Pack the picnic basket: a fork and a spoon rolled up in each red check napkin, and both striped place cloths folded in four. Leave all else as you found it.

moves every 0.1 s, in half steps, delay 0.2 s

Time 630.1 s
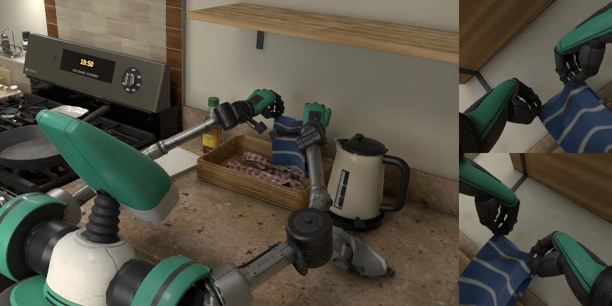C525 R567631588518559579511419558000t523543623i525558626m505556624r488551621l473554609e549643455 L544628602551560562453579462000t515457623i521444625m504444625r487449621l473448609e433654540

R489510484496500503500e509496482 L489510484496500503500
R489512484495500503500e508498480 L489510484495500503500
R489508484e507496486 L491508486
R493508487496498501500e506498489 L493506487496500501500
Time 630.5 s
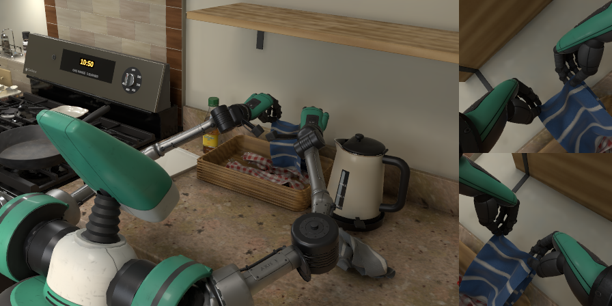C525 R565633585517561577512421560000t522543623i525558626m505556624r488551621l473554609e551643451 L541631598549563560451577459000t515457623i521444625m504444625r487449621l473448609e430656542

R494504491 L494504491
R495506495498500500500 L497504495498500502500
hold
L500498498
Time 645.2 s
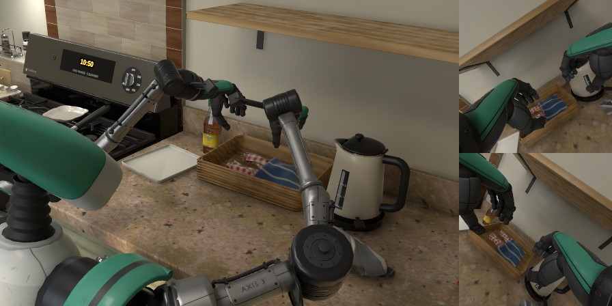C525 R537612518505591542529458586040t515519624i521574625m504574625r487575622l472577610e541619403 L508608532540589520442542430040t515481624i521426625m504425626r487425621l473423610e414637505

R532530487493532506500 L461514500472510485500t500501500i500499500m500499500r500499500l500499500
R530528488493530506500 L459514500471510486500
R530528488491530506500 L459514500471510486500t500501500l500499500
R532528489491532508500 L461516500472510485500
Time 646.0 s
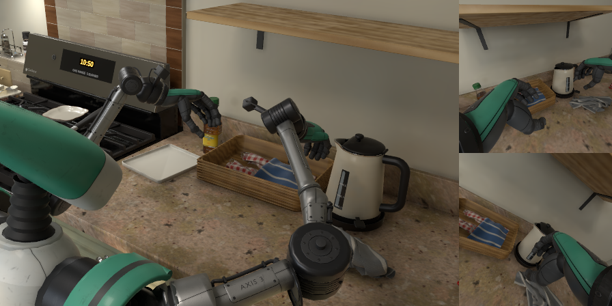C525 R551625513509595529569473567038t515520624i521573625m504573625r487574622l472576610e541619404 L492614531558578478438525425044t515483624i521424626m504423626r487423621l473421610e400652507

R532528489491532506500 L461516500472510485500t500501500i499499500m500499500r500499500l500499500
R532528489491532506500 L463516499472510485500t500501500
R531528490493530506500t500501500r500499500 L463518499473510487500t500501500i500499500r500499500l500499500
R534530489493530507500i500499500 L463518497473510487500t500501500
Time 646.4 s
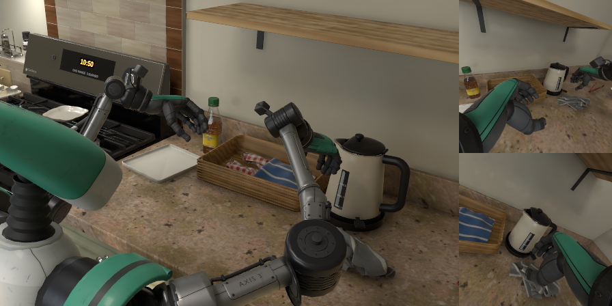C525 R558632510510597521584481551036t515521625i521572625m504572625r488573622l472575610e540619407 L484618530563565458435516426046t515483624i521423625m504423626r487422621l473420610e396661506

R534530489491530508500i500499500l500499500 L463518497472510485500t500501500i500499500m500499500r500499500l500499500
R532530487491530506500m500499500 L463518499472510485500t500501500
R531528490493530506500 L463516499472510485500t500501500i500499500r500499500
R529524490493528506500 L467514499475510489500
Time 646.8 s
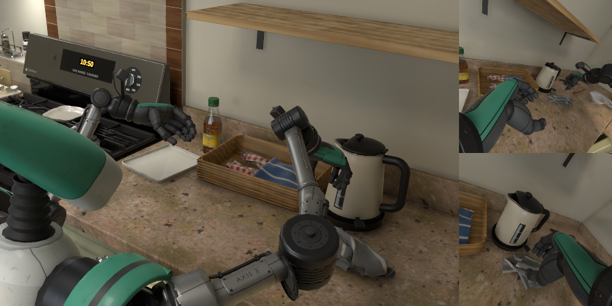C525 R565638508508599513594488532035t516522625i521572625m504572625r488572622l472575610e538619411 L476621530566548442431508428048t515484624i521422625m504422626r487421621l473419610e392669502

R525520491495524505500 L473514497480508490500
R519514494496516503500 L481510498484506493500
R511510496496510501500 L489506498491504496500
L496502499496502499500
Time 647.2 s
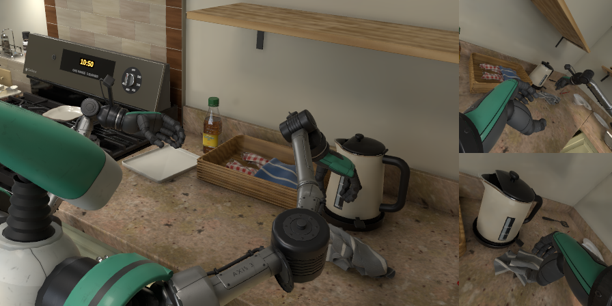C525 R571644505505600507599494513035t516522625i521571625m504572625r488572622l472574610e535620416 L469624529565530431427501432049t515485624i521421625m504421626r487421621l473419610e390675499

hold
hold
hold
hold
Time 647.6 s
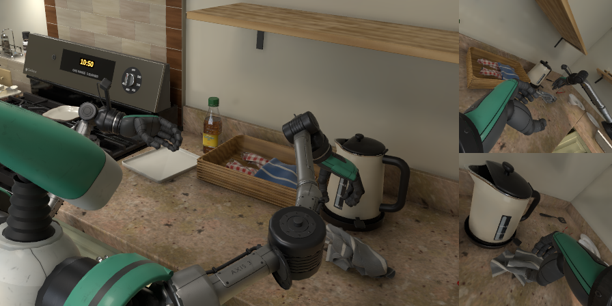C525 R573646505505600505600495508035t516522625i521571625m504572625r488572622l472574610e534620417 L468624529565526428426500433049t515485624i521421625m504421626r487421621l473419610e390676498

hold
R502498498 L500498498
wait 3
R503500495
R508502490500502500500
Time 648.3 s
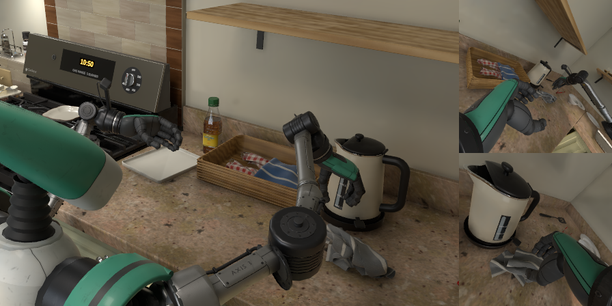C525 R573645505505600505599495509035t516522625i521571625m504572625r488572622l472574610e535620417 L468624529564526428426500433049t515485624i521421625m504421626r487421621l473419610e390676498

R518504480500506500500
R527506470500508500500
R537510462500510500500
R542512457500512500500
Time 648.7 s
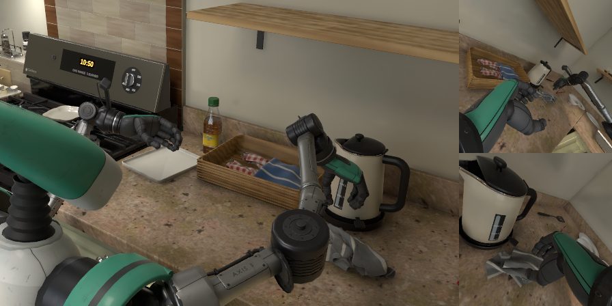C525 R576646502505600505600495506035t516522625i521571625m504572625r488572622l472574610e536620416 L468624529564526428426500433049t515485624i521421625m504421626r487421621l473419610e390676498

R543512452500514502500
R543512452500514500500
R546512454500512500500
R546512454500512500500
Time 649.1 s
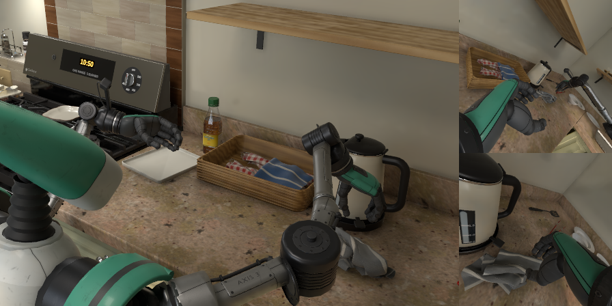C525 R584649492505600505600495497035t516522625i521571625m504572625r488572622l472574610e539622410 L468624529564526428426500433049t515485624i521421625m504421626r487421621l473419610e390676498

R543512452500512500500
R542512455500512500500
R539510459500512500500
R534508465500510500500
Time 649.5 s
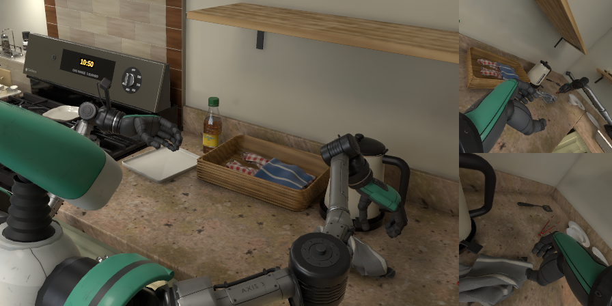C525 R594651482506600505599495488035t516522625i521571625m504572625r488572622l472574610e542623403 L468624529564526428426500433049t515485624i521421625m504421626r487421621l473419610e390676498

R523506475500508500500
R515504485
R507500493
hold
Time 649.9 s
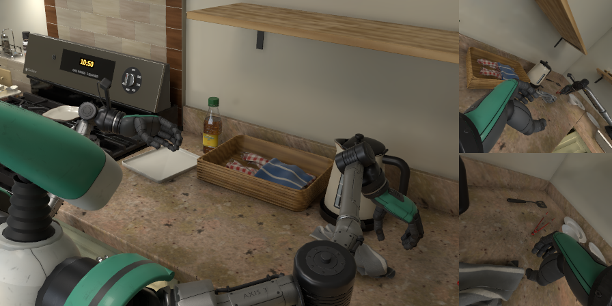C525 R600653476506600505598495481035t516522625i521571625m504572625r488572622l472574610e543624399 L468624529564526428426500433049t515485624i521421625m504421626r487421621l473419610e390676498

hold
hold
R493500506
R486502513
R475502526
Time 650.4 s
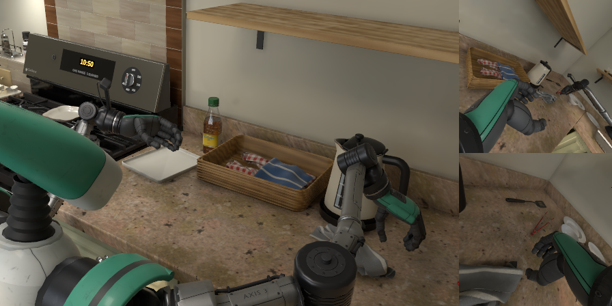C525 R601653475506600504598495481035t516522625i521571625m504572625r488572622l472574610e543624399 L468624529564526428426500433049t515485624i521421625m504421626r487421621l473419610e390676498

R465502536498498502500t500501500r500499500
R453504549499496504500
R444506556501496504500
R441506559501496504500
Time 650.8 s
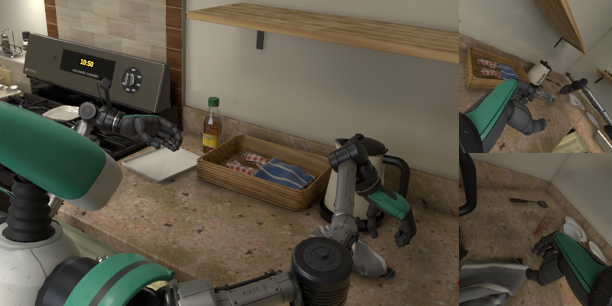C525 R596654480505600504598496482035t516522625i521571625m504572625r488572622l472574610e542624403 L468624529564526428426500433049t515485624i521421625m504421626r487421621l473419610e390676498

R440504557501496504500t499501500l500499500
R441504559501496504500i500499500m500499500
R441504559501496504500
R441504559501496504500
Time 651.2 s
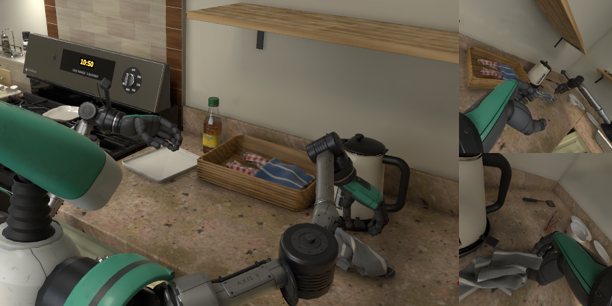C525 R584655493502600505599499485034t515523625i521571625m504572625r488571622l472574610e538624412 L468624529564526428426500433049t515485624i521421625m504421626r487421621l473419610e390676498

R442504557501496504500
R446508554501496504500
R451514549
R459522539502498502500
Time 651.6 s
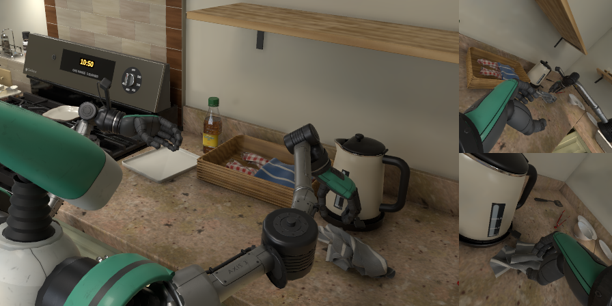C525 R571656505499600505599502487032t515523625i521571625m504571625r488571622l472573610e531623423 L468624529564526428426500433049t515485624i521421625m504421626r487421621l473419610e390676498

R467528529
R476536521
R481540516
R486538511
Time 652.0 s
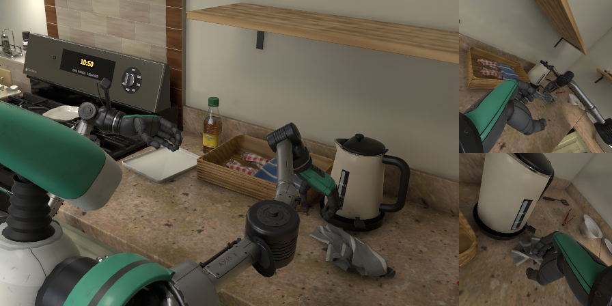C525 R562661514497600506599504489032t515523625i521571625m504571625r488571622l472573610e525625430 L468624529564526428426500433049t515485624i521421625m504421626r487421621l473419610e390676498

R489534508
R495528505
R500524502
R504522501
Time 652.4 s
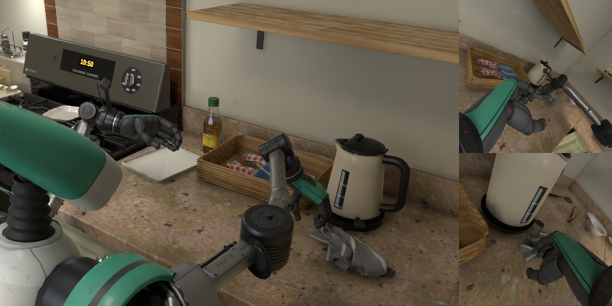C525 R559669517497600506599504489032t515523625i521571625m504571625r488571622l472573610e523629432 L468624529564526428426500433049t515485624i521421625m504421626r487421621l473419610e390676498

R506520499
R506518499
R506516499
R504512499
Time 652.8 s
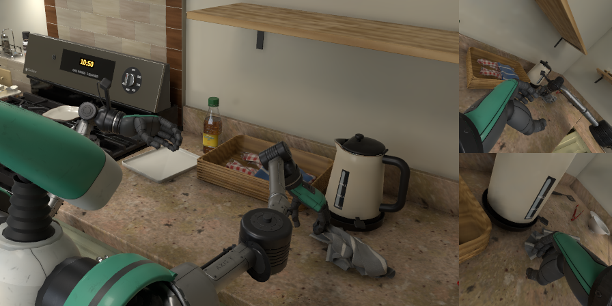C525 R559674518497600506599504489032t515523625i521571625m504571625r488571622l472573610e523631433 L468624529564526428426500433049t515485624i521421625m504421626r487421621l473419610e390676498

R502510500
R502508500
R500508498
R500506498
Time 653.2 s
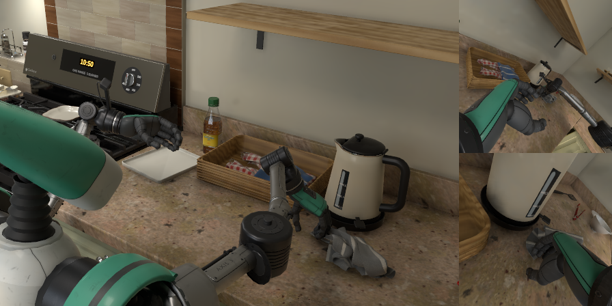C525 R560677518497600506599504489032t515523625i521571625m504571625r488571622l472573610e523632433 L468624529564526428426500433049t515485624i521421625m504421626r487421621l473419610e390676498

R502506500
R502508500
L500500500
hold
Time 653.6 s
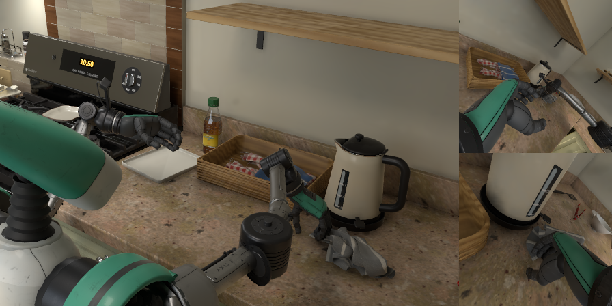C525 R561678518497600506599503489031t515523625i521570625m504570625r488571622l472573610e523633433 L468624529565526428426500433049t515485624i521421625m504421626r487421621l473419610e390676498

Rm500502501
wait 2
R496506501m500503502
R494506501i501502501
R490506500
R484506501
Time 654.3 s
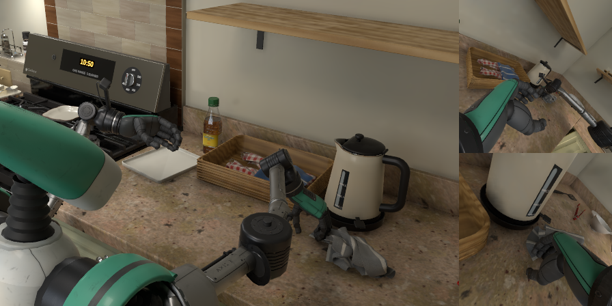C525 R560678518498600506599503489032t515523625i521570625m504570625r488571622l472573610e523633433 L468624529564526428426500433049t515485624i521421625m504421626r487421621l473419610e390676498

R482506502
R478506502i500499500
R478508502
R476508501
